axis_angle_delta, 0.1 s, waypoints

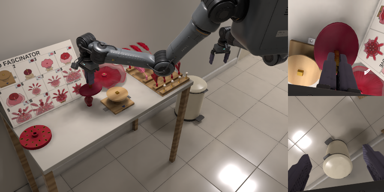R 510 -126 822, 0 0 -100, 0 100 0, 94. L 234 725 953, 0 0 -100, 81 58 0, 9. Base. Camera -804 737 1703, 75 -21 -63, -23 -97 5

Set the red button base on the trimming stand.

right position: 0.0 0.0 -0.1
left position: 1.0 -0.3 -0.5; rotation: 0.00 0.00 -1.00 4.5; gripper: 0.6
base: 0.0 0.0 0.0
